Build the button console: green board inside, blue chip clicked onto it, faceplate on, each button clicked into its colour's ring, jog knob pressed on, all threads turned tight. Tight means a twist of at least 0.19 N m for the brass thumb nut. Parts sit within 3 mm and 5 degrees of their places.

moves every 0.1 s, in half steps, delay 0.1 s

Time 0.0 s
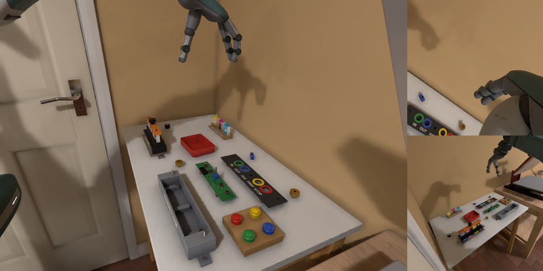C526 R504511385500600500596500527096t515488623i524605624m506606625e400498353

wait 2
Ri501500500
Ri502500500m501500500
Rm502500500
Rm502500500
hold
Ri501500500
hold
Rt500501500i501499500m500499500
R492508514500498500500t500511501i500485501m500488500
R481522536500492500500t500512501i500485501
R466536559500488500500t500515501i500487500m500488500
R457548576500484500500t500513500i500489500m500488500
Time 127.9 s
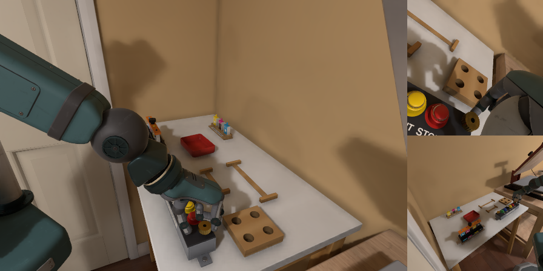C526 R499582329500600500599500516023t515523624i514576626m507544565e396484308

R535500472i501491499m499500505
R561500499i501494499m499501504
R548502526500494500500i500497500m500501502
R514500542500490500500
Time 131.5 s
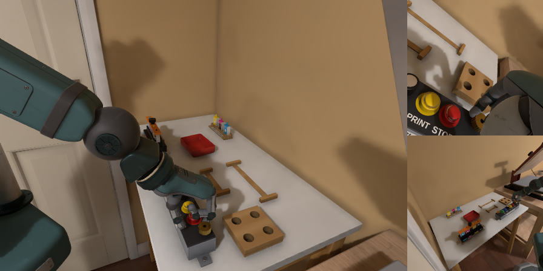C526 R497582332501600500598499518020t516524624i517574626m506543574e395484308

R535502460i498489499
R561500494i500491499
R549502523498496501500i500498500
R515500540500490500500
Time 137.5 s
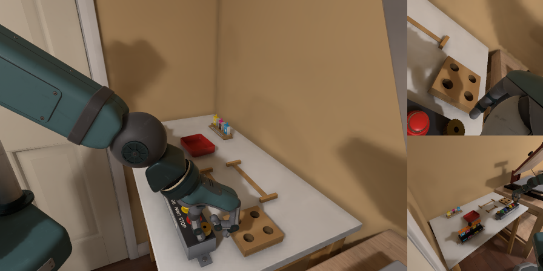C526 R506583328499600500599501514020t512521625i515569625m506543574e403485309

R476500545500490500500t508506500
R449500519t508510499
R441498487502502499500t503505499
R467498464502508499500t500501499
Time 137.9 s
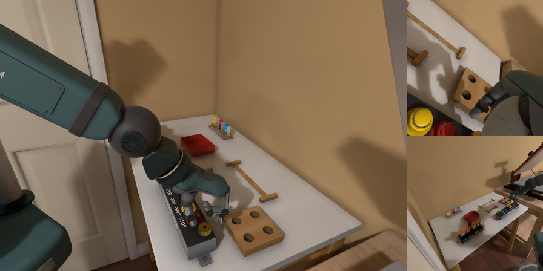C526 R501583335500600500598501521019t516523625i515570625m506543574e399485310

R499500453500512500500
R510502442498514501500t498499500
R524502444499512503500
R551500472i498488499
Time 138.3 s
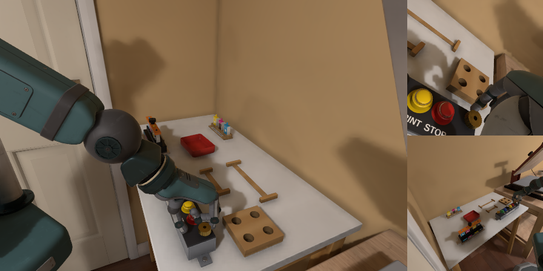C526 R498582328501600500599499515023t516524624i516580626m506543574e395484308

R560500511500500500500i499495500
R532502533500492500500i500499500
R500498546499488498500
R491498555501488497500
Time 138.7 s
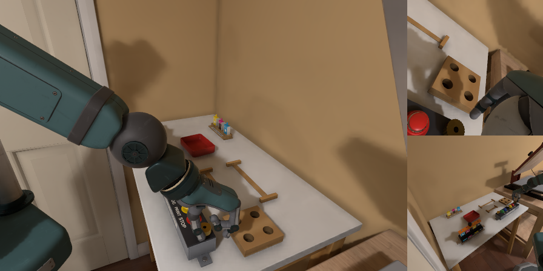C526 R506583327499600500599501514020t512522624i515569625m506543574e403485309

R476500545502490499500t509504501
R447500520t512510500
R441498487500500500500t505506500
R468498463500508500500t500501500
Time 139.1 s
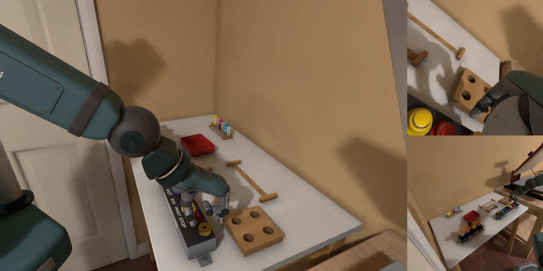C526 R501583335500600500598500521020t516522625i515570625m506543574e399485310

R499500453501512502500
R510502442501514502500t498499500
R524502444500512500500i496495499
R551502468i497488499
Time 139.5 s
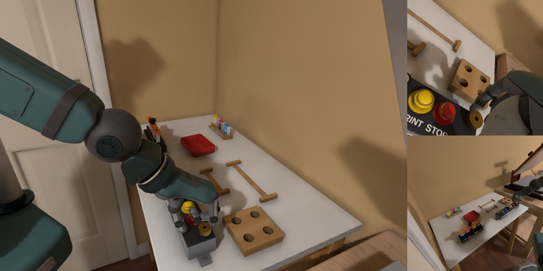C526 R498582329500600500599500515024t516524625i517581626m506543574e395484308

R559500509500500500500
R532502533500494500500i500499500
R501498545500488500500
R491498555500488500500
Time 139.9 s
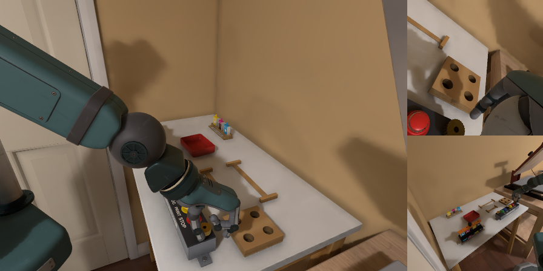C526 R506583327500600500599500514020t512522624i514570625m506543574e403485309

R477500546500490500500t509504500
R449498519t510510500
R441498487502500499500t503505500
R467498464500508500500t500501500
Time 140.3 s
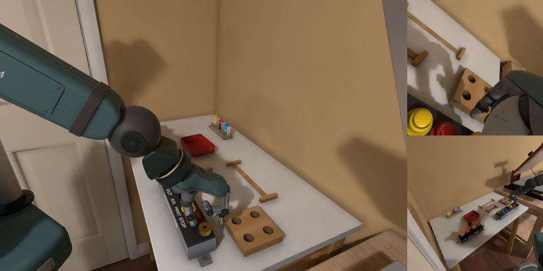C526 R501583335500600500598500521019t516523624i515570625m506543574e399485310

R499502453500512500500
R510502442500514500500
R527500440500514500500t499499500
R558502452i493496499
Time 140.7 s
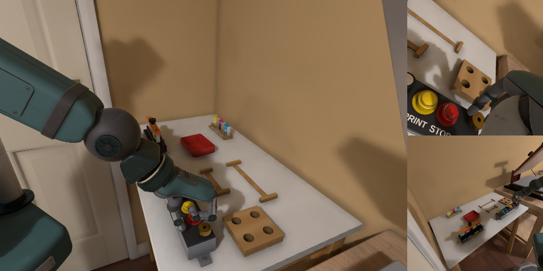C526 R497582331501600500599499517020t516524625i521573626m506543574e394484308

R560502488499502503500i496489498
R532500530498494501500i500497500
R502500546500490500500i501500500
R491498555502488499500t503502500
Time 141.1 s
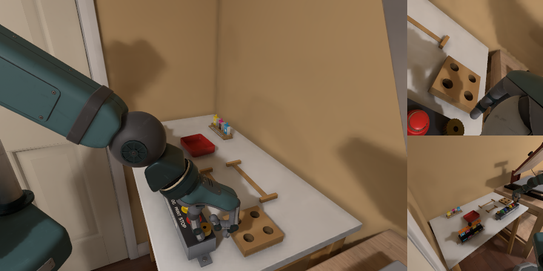C526 R506583327499600499599501514020t512522625i514569625m506543574e403485309

R472500545502490499500t508505500
R440500515t509510499
R424498489t503505499
R438498486500500500500t500501500
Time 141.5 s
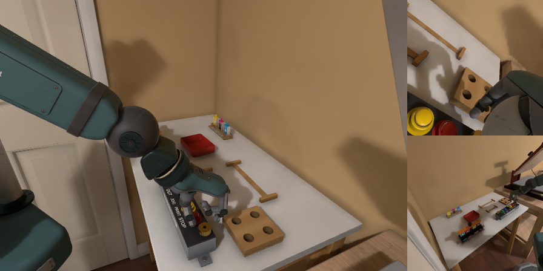C526 R500583335500600500598500521019t516523625i516570625m506543574e398485309

R470502487500502500500
R494504481500504500500
R503502480500504500500t499499500
hold
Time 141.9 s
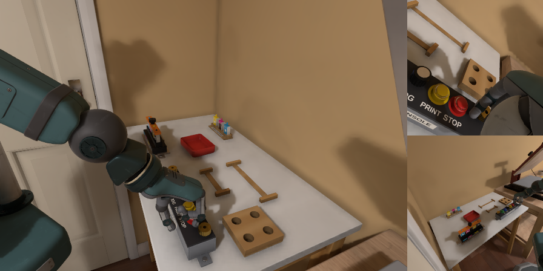C526 R492583331501600500598499519018t516524624i516570625m506543574e390484308

hold
R502502495501502502500i498502500
hold
Ri497503500
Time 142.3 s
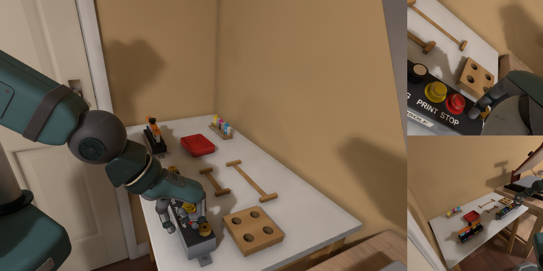C526 R492583331501600500598499519018t515523624i517569625m506543574e390484308

R508502493
R518502495
R525502496i497505501
R528502496
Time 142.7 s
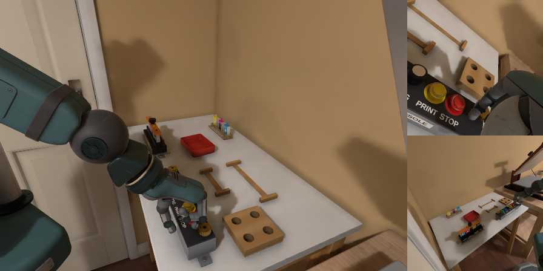C526 R493583331500600500598500518016t515523624i516565624m506543574e392484308

R528502496i496514502
R529500495i495519503
R530500497i495525504
R530500497i494531505
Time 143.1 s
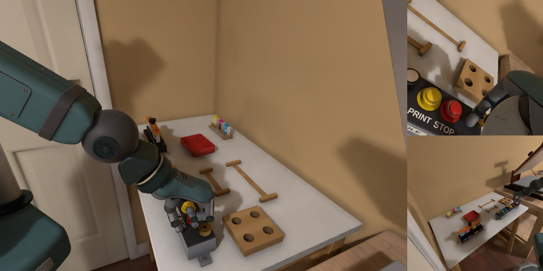C526 R496583332500600500598500518010t515523624i517553621m506543574e395484309

R529502498i494537505
R530502500i493542505
R526500506500498500500i493548505
R519498515500496500500i492554504
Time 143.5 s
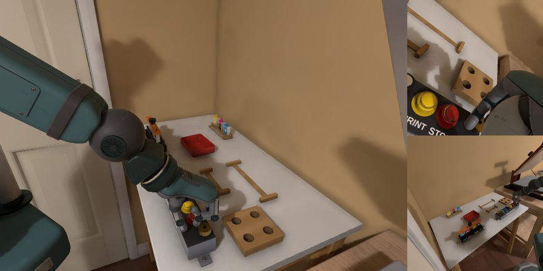C526 R498583332499600500598501518008t515523624i518548619m506543574e398484309

R501498515501496497500i492557503
R472502504i496536499
R453498498500498500500i503485501
R463498495i504471503
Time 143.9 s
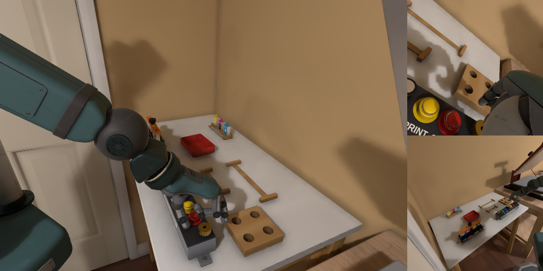C526 R497583334500600500598500520035t515523624i511602623m506544575e396484309

R484502488501502502500i504473501
R498502480500506500500
R507502480500506500500i501494499
R517502486i499496499
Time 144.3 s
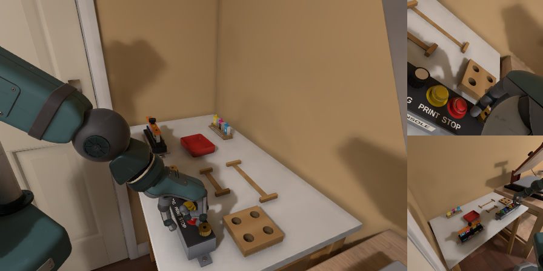C526 R493583332500600500598500519021t515523624i516574626m506543575e391484308

R522502490i498497500
R526502493i497499500
R527502492i496503501
R527502492i496508502
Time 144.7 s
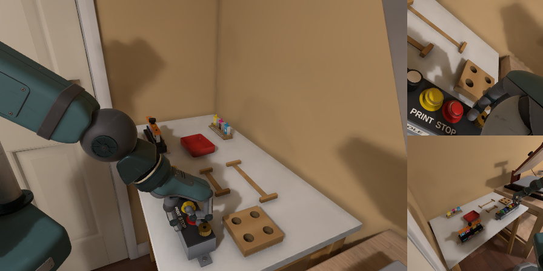C526 R496583332500600500598500519015t515523624i518562624m506543575e394484308

R524500489i495514503
R518500488i494520503
Ri493525504
Ri493529504
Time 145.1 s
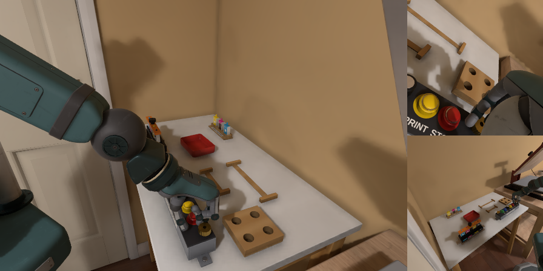C526 R498583333500600500598500519010t515523624i518553622m506543575e397484309

Ri492532504
Ri491536503
Ri491538502
R518500488i490541502
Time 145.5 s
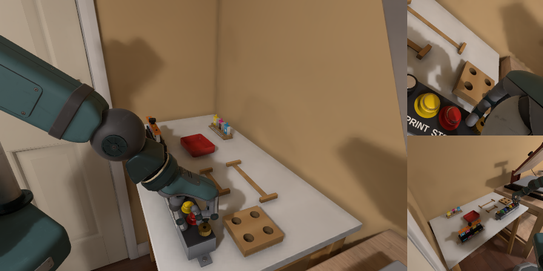C526 R498583333500600500598501519011t515523624i517555622m506544575e397484309

R523500488i490543501
Ri490546500
Ri490547500
Ri490548499
